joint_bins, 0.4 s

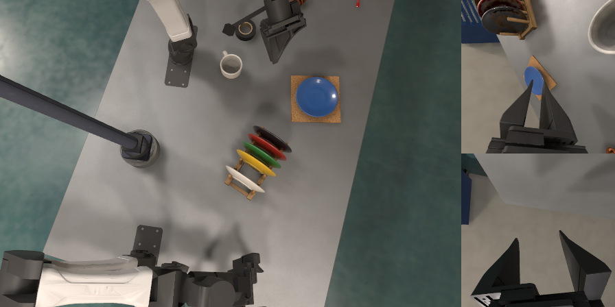R joints 2 -38 155 1 91 -17, 359 -301 101, 88 3 -47, -17 95 -26, 75. L joints -22 -8 124 50 45 10, 322 268 118, 41 -60 -69, -27 64 -72, 19. Camera 270 -158 950, -3 19 -98, 99 14 0

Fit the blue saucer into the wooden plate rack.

128 128 128 128 128 128 255 178 117 124 111 181 83 65
